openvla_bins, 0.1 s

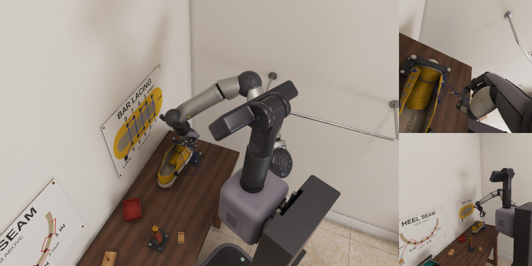R -51 53 1202, -17 78 60, 82 -23 53, 0, tips 15 33 91, 17 40 91, 6 38 52, -9 36 47. Base. Camera 1098, 0 -69 -73

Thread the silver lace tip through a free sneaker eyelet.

136 135 130 126 144 143 0 128 128 128 128 128 128 128 128 128 128 128 128 128 128 128
